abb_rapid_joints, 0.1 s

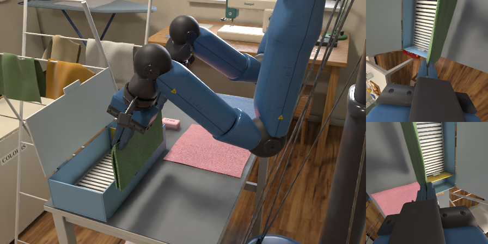R joints -54 23 103 -14 -110 -44, 421 171 222, 34 8 -94, 94 1 35, 6. L joints 32 0 135 14 -113 -114, 417 371 222, 42 0 -91, -91 -1 -42, 6. Torso joints 745. Base. Camera -4 1001 679, 34 -81 -48, -92 -38 -1
T_ROB_R: MoveAbsJ [-54.3,23.4,103.3,-14.4,-110.3,-44.0], vmax, fine, tool0;
T_ROB_R: g_MoveTo 6.1;
T_ROB_L: MoveAbsJ [32.4,0.3,134.7,13.9,-112.9,-114.1], vmax, fine, tool0;
T_ROB_L: g_MoveTo 6.0;
Set_torso [745.1];
Set_base [0.0,0.0,0.0];

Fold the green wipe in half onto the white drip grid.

T_ROB_R: MoveAbsJ [-53.6,25.9,98.9,-20.7,-106.1,-46.6], vmax, fine, tool0;
T_ROB_R: g_MoveTo 1.1;
T_ROB_L: MoveAbsJ [29.6,4.4,130.6,13.7,-110.1,-111.6], vmax, fine, tool0;
T_ROB_L: g_MoveTo 7.2;
Set_base [0.1,0.2,0.0];
